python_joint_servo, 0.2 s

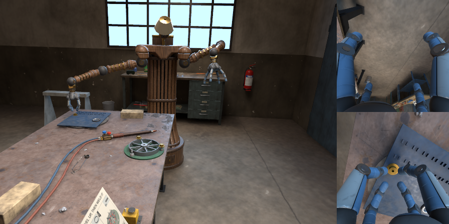R joints 93 77 -91 62 79 -83 -92, 431 -919 844, -1 1 -100, 47 88 0, 44, tips 0 -32 179, 32 0 179, 0 32 179, -32 0 179. L joints 95 117 -84 126 102 -64 -3, 551 478 1163, 32 4 -95, -75 62 -23, 195, tips 0 110 179, 110 0 179, 0 -110 179, -110 0 179. Torso joints 312. Base. Camera 2772 -172 1571, -95 9 -31, 8 100 3
right.servo_j([1.623, 1.342, -1.588, 1.080, 1.380, -1.456, -1.607])
right.gripper.move(0.044)
right.move_thumb(0.000, -0.032, 0.179)
right.move_index(0.032, 0.000, 0.179)
right.move_middle(0.000, 0.032, 0.179)
right.move_ring(-0.032, 0.000, 0.179)
left.servo_j([1.662, 2.035, -1.467, 2.207, 1.784, -1.121, -0.058])
left.gripper.move(0.195)
left.move_thumb(0.000, 0.110, 0.179)
left.move_index(0.110, 0.000, 0.179)
left.move_middle(0.000, -0.110, 0.179)
left.move_ring(-0.110, 0.000, 0.179)
torso.move(0.312)
base.move(0.000, 0.000, 0.000)

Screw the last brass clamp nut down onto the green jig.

right.servo_j([1.624, 1.338, -1.590, 1.081, 1.372, -1.449, -1.602])
right.move_thumb(0.000, -0.033, 0.178)
right.move_index(0.032, 0.001, 0.179)
right.move_middle(0.000, 0.031, 0.179)
right.move_ring(-0.032, -0.001, 0.179)
